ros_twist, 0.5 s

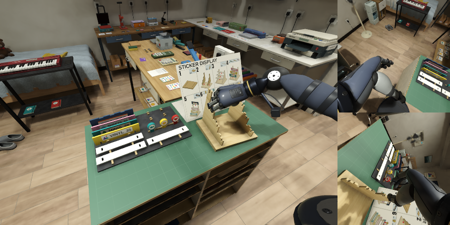R 511 -381 177, 53 0 -85, 8 100 5, 24, tips 15 27 124, 23 67 125, 6 67 125, -10 40 66, -22 40 59. L 375 332 362, 24 -58 -77, -59 -72 36, 96, tips 15 12 123, 21 -106 124, 4 -106 125, -13 -107 122, -28 -104 102. Base. Head -20 41. Camera 128 -29 573, 71 -25 -66, -34 -94 0

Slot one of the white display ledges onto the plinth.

right_twist: {linear: {x: 0.002, y: 0.184, z: -0.025}, angular: {x: 0.17, y: 0.21, z: -0.60}}
right_gripper: {position: 0.091}
right_thumb: {thumb_x: 0.000, thumb_y: -0.051, thumb_z: 0.000}
right_index: {index_x: 0.000, index_y: 0.051, index_z: 0.000}
right_middle: {middle_x: 0.000, middle_y: 0.051, middle_z: 0.000}
right_ring: {ring_x: 0.000, ring_y: 0.000, ring_z: 0.000}
right_little: {little_x: 0.000, little_y: 0.000, little_z: 0.000}
left_twist: {linear: {x: 0.000, y: 0.000, z: 0.000}, angular: {x: 0.00, y: 0.00, z: 0.00}}
left_gripper: {position: 0.096}
left_thumb: {thumb_x: 0.000, thumb_y: 0.000, thumb_z: 0.000}
left_index: {index_x: 0.000, index_y: 0.000, index_z: 0.000}
left_middle: {middle_x: 0.000, middle_y: 0.000, middle_z: 0.000}
left_ring: {ring_x: 0.000, ring_y: 0.000, ring_z: 0.000}
left_little: {little_x: 0.000, little_y: 0.000, little_z: 0.000}
cmd_vel: {linear: {x: 0.000, y: 0.000}, angular: {z: 0.000}}
head: {pan: 0.00, tilt: 0.00}
